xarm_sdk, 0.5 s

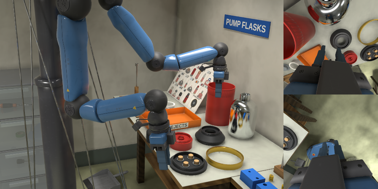R 411 -304 165, 17 -3 -98, -15 -99 0, 24. L 607 333 216, 5 -2 -100, -10 -99 1, 35. Base. Camera 499 -1236 735, -17 93 -33, 98 19 2
right.set_servo_cartesian([410.8, -303.9, 164.9, 179.9, -10.1, -8.4])
right.set_gripper_position(213)
left.set_servo_cartesian([606.6, 332.9, 215.5, 179.4, -3.1, -5.9])
left.set_gripper_position(313)
base.move(0.0, 0.0, 0.0)

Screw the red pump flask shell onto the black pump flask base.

left.set_servo_cartesian([630.5, 426.5, 256.5, 180.0, -0.1, -0.4])
base.move(0.0, 0.1, 0.0)
